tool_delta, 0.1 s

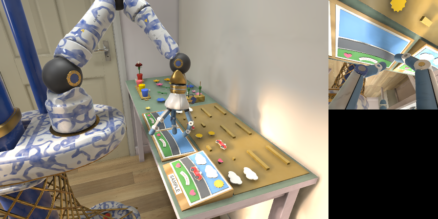R 28 409 639, -9 96 -25, 21 -22 -95, 83, tips 0 -1 143, 31 18 147, -97 56 127. Base. Camera 470, -1 44 90, 100 3 0

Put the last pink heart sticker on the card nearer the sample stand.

R534539505499505502500t500500500i500500500m500500500 B500500500
